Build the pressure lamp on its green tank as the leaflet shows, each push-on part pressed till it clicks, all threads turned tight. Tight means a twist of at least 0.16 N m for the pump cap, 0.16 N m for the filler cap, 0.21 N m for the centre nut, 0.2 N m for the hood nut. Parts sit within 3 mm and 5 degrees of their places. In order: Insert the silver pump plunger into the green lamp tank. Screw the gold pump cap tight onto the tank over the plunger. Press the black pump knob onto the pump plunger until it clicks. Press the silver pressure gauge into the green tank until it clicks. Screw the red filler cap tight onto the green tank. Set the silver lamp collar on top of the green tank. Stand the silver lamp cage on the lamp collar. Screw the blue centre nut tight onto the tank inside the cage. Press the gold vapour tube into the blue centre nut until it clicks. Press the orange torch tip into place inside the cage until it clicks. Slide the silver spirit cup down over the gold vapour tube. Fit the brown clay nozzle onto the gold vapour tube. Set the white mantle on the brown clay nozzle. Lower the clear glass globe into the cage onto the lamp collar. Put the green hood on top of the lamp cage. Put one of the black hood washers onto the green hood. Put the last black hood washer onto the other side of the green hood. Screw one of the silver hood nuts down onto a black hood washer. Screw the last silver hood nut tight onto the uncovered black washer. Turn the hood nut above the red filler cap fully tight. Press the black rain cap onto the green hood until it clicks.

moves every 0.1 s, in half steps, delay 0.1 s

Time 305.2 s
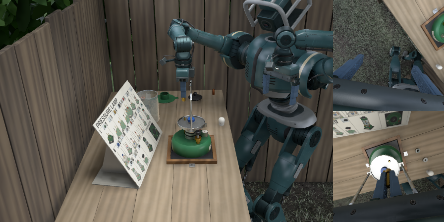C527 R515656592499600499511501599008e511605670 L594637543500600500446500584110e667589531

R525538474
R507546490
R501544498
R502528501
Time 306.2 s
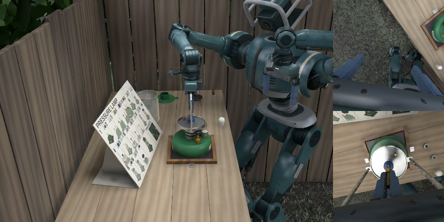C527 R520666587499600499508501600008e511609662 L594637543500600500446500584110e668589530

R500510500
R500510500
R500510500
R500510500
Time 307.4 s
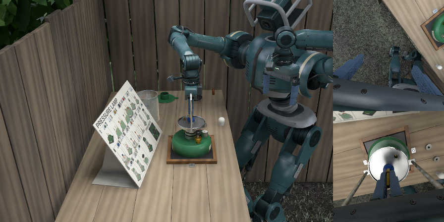C527 R520672587498600499508501600008e510611662 L594637543500600500446500584110e667589530

R499522502
R498522503
hold
hold
R499510502
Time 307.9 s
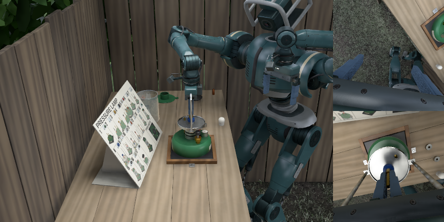C527 R520672587498600499508501600008e510612662 L594637543500600500446500584110e668589530

R500498500
R500496500
hold
hold
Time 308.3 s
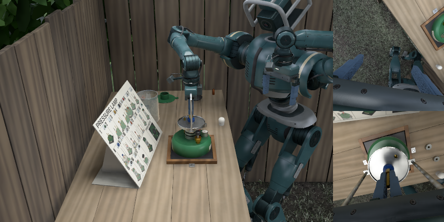C527 R520672587499600500508500600008e510611662 L594637543500600500446500584110e667589530

hold
R500500500
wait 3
R500500500500500500510
hold
hold
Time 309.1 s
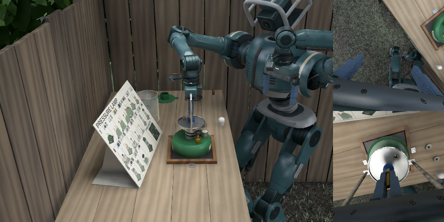C527 R520672587499600500508500600013e510611662 L594637543500600500446500584110e667589530

hold
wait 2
R500480500
R500456500
R500440500
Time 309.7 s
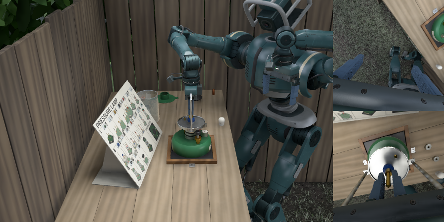C527 R520670587499600500508500600018e510611662 L594637543500600500446500584110e668589530

R500436500
R500444500
R500456500
R500478500
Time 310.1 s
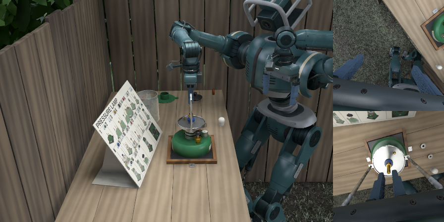C527 R520657587499600500508500600018e513605662 L594637543500600500446500584110e667589530

R500492500
hold
hold
hold
B500502497
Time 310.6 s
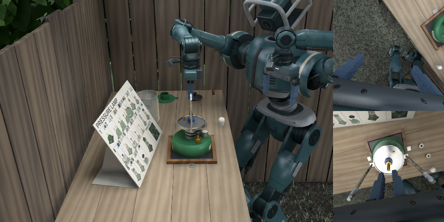C527 R519654587498600500508500600018e513604662 L594637543500600500446500584110e667589530

B500506493
B500510488
B500514483
B499518478
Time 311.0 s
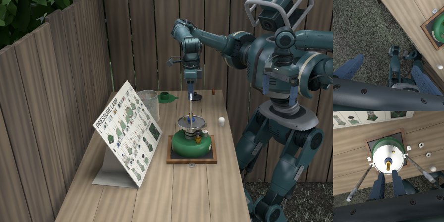C527 R520655587498600500510500599018e515604662 L593637541500600500449500586110e667589528

B499522474
B500525470
B500528466
B500531463
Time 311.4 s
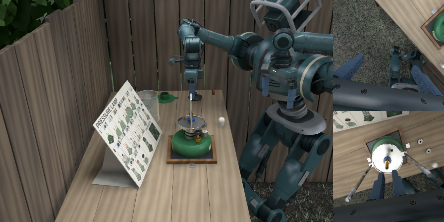C527 R521655588498600500519500598018e521604663 L590637536500600500456500590110e663589517

B500533460
B500535457
B500537455
B500537455
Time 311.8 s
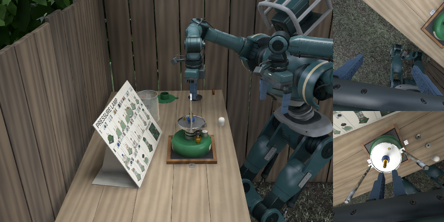C527 R523655588499600500531500595018e532604663 L584637528500600500467500595110e655589501

B500538454
B500538453
B500538454
B500537455
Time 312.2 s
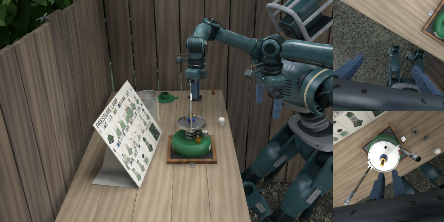C527 R525655589499600500544500590018e545604661 L578637520500600500481500598110e643589484

B500536457
B500534459
B500532461
B500530464
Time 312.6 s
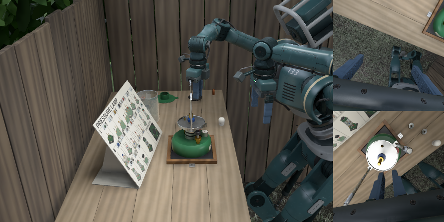C527 R527655588499600501556500583018e558604657 L569637513500600500495500600110e627589466

B500527467
B500524471
B500520476
B499516480
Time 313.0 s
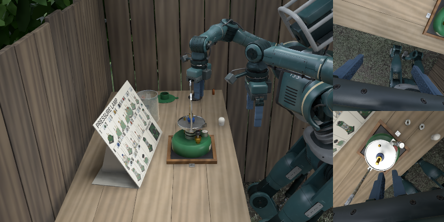C527 R528655588499600501563500578018e564604654 L564637510500600500503500600110e619589459

B499512484
B500508490
B500504495
hold
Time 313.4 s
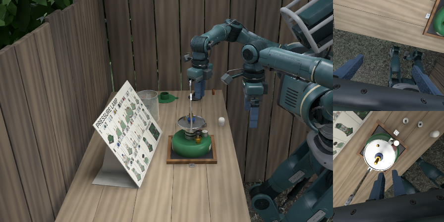C527 R528655588499600501566500575018e568604653 L562637508500600500507500600110e614589455

hold
hold
hold
R505496524500490500500
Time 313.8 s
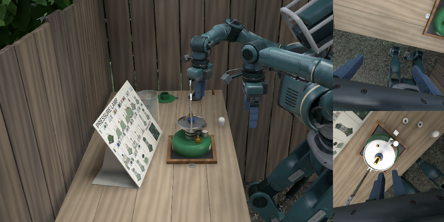C527 R528655588499600501566500575018e568604653 L562637509500600500507500600110e613589455

R512492550500480500518
R517498576500472500500
R520508589500468500500
R523514595500464500500
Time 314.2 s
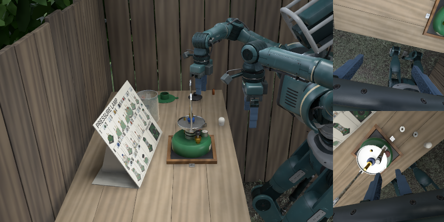C527 R531654600498600501553500585036e572605661 L562637509500600500507500600110e613589455

R523514598501462498500
R523514595501464498500
R521514594500464500500
R523514595500462500500
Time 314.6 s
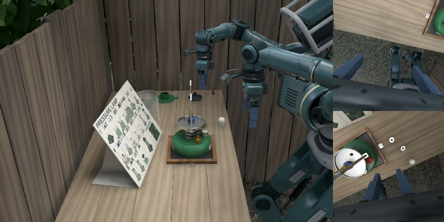C527 R536657621499600500528500596036e581611679 L562637509500600500507500600110e613589455

R523516595501462498500e559524558
R523520595501464498500e563522553
R521520594500464500500
R523524595500462500500
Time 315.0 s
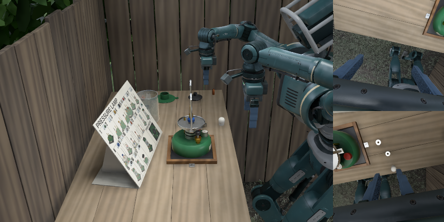C527 R540661642499600500501500600036e594617692 L562637509500600500507500600110e613589455

R523526595501462498500
R523530595501462498500
R522532597500464500500
R523536595500464500500
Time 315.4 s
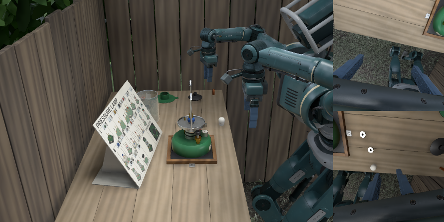C527 R545667663499600500473500596036e607624701 L562637509500600500507500600110e613589455

R523538595502462501500
R523542595503462500500
R523544595501462498500
R521548594500462500500
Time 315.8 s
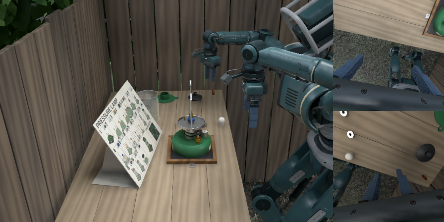C527 R549675684500600501447499585036e620630705 L562637509500600500507500600110e613589455

R523550595500462500500
R523550595500464500500
R522548597502464501500
R521548594502462501500
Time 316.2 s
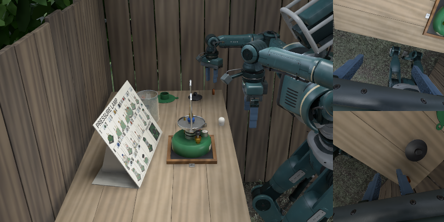C527 R554686705500600500426500568036e629634707 L562637509500600500507500600110e613589455

R522550593502462501500
R522550593501464498500
R520548586501466498500
R513548558502476501500
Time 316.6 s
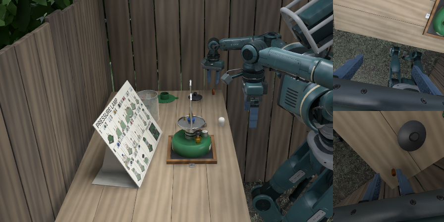C527 R559697725501600500411500546036e632636707 L562637509500600500507500600110e613589455

R507546528502488501500
R501528508
hold
R498500499
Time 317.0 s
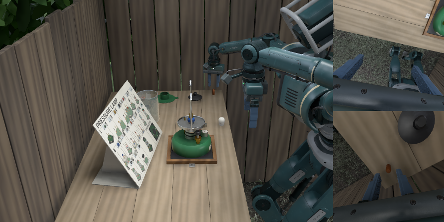C527 R560705731500600501407500538036e630637707 L561637509500600500507500600110e613589455

hold
hold
hold
R500520500500500500487
R500538500
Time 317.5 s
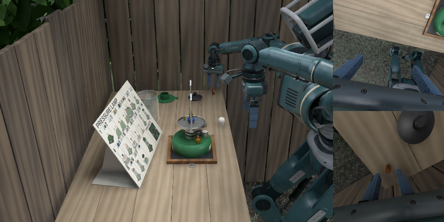C527 R560705731500600501407500538036e630637707 L562637509500600500507500600110e613589455

R500540500
R501528498
R501514498
hold
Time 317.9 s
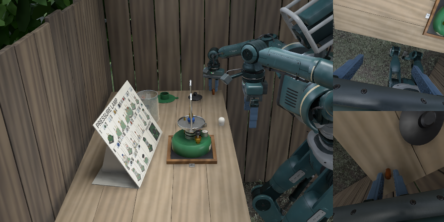C527 R560712731500600501407500538023e629637707 L562637509500600500507500600110e613589455

hold
R499500502500500500477
hold
R500500500
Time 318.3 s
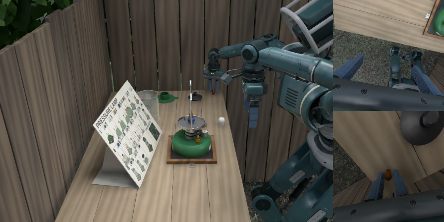C527 R560713731500600501407500538018e629638706 L562637509500600500507500600110e613589455

hold
hold
hold
R494476485499502502500
R486454466498506503500
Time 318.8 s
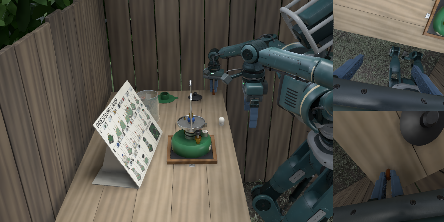C527 R560713731500600501407500538012e629638706 L562637509500600500507500600110e613589455

R476454436496510502500
R467466412493514502500
R461470402490516503500
R461468400490516503500
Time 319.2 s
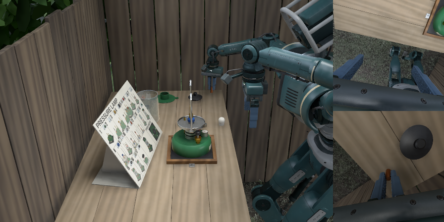C527 R555704718498600498410499544012e630637707 L562637509500600500507500600110e613589455

R463470401492514504500
R461468400494512505500
R460466404495510504500
R458464403496506502500e455488493
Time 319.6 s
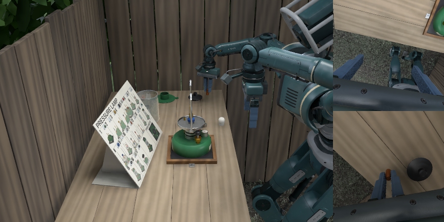C527 R547697697494600493416499554012e625636706 L562637509500600500507500600110e613589455

R459464406496500502500e449484491 Le500494500
R459462406496496502500e445484486
R459462408498492499500
R458458410501488498500
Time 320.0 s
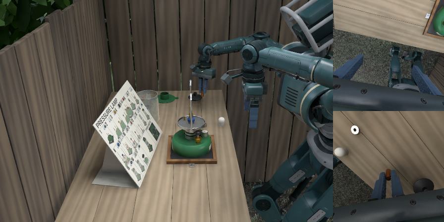C527 R538689676493599490416499555012e614633704 L562638509500600500507500600110e613589455

R457456412503482500500
R458456413503478500500
R458456413501476498500
R457454414504476498500e423472449
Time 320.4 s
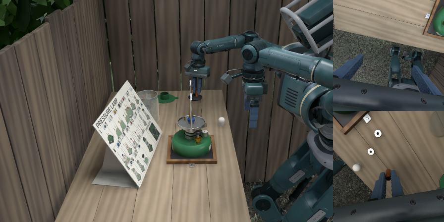C527 R529679654495600491409499542012e595629695 L562637509500600500507500600110e614589455

R456454413504476498500e428464443
R456454413504474501500e429468435
R457454414504474501500e432474431
R457454414506476499500e435472423
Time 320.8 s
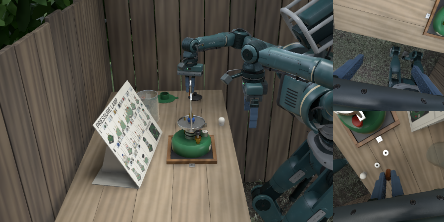C527 R521670637498600494404500527012e583623685 L562638509500600500507500600110e614589455

R457454414506476499500
R457454412504474501500
R460458411503476500500
R467464412504480501500
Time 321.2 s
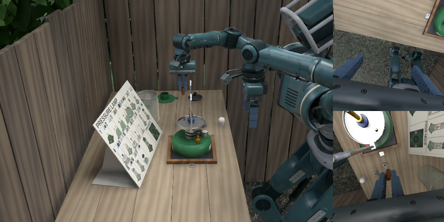C527 R511660618499600497400500508012e570617667 L562637509500600500507500600110e614589455

R491488410504494501500
R518516413504508501500
R526538437502512501500
R519546462500510500500
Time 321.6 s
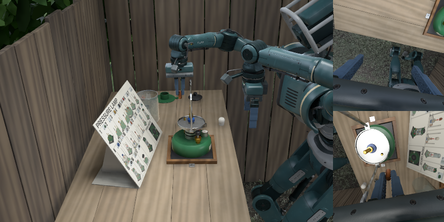C527 R510657599500600501400500502012e563615650 L562637508500600500507500600110e614589455

R511548483498506499500
R505550494
R502548501
R502544501
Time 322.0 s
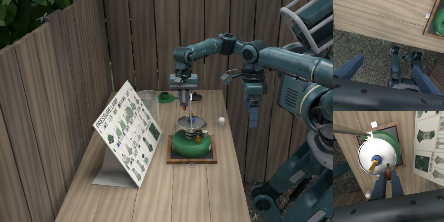C527 R513667593500600500400500507012e562619650 L562637509500600500507500600110e614589455

R500526500
hold
hold
hold
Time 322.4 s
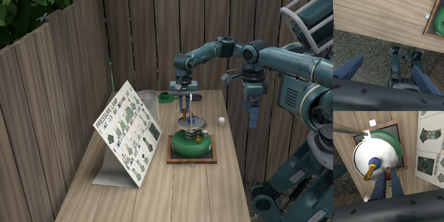C527 R513673593500600500400500507012e562622651 L562637509500600500507500600110e614589455

R500502500
R500504500
R502508501
R500510503
R499510502
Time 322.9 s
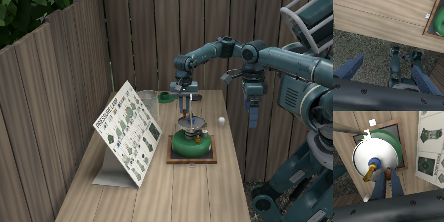C527 R513675594500600500400500507012e562623651 L562637509500600500507500600110e614589455

R500510500
R501510498
R500510500
R500512500
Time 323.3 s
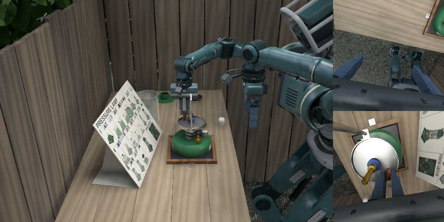C527 R513676594500600500400499507012e562624651 L562637509500600500507500600110e614589455

R500516500
R500518500
R500522500
R500524503
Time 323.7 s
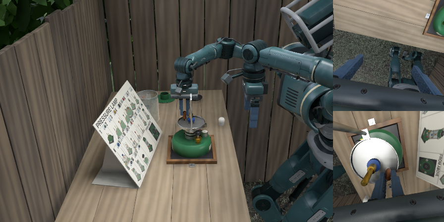C527 R513677594499600500400499507012e562624651 L562637509500600500507500600110e614589455

R500528503
hold
R502522501
hold
hold
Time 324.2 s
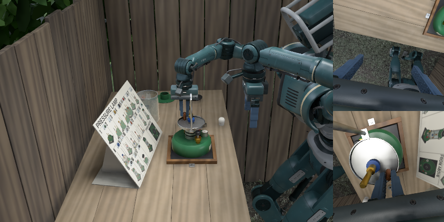C527 R513678594499600500400499507012e562625652 L562637509500600500507500600110e614589455

R500508500
R500498500
R500496500
hold
hold
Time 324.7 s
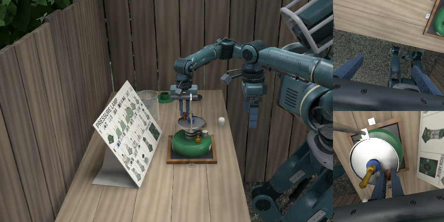C527 R513678594500600500400500507012e562625651 L561637509500600500507500600110e614589455

hold
R500500500
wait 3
R500500500500500500511
hold
hold
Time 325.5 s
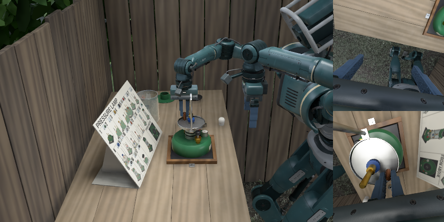C527 R513678594500600500400500507014e562625651 L562637509500600500507500600110e614589455

hold
hold
hold
R500464500
R498428503
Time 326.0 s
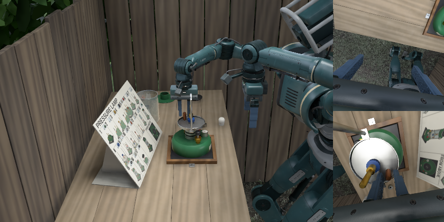C527 R513677594500600500400500507023e562625651 L562637509500600500507500600110e614589455

R490408513497496500500
R482410527494490501500
R470432555490484500500
R470462578483478499500
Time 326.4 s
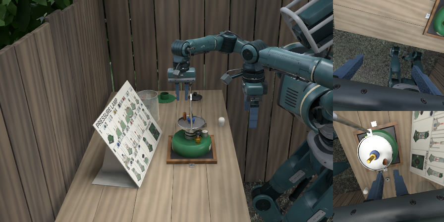C527 R510658598499600497400499502023e563617651 L562637509500600500507500600110e614589455

R503496588478478499500
R542516587476482499500
R562528583477484497500
R565534580484486498500
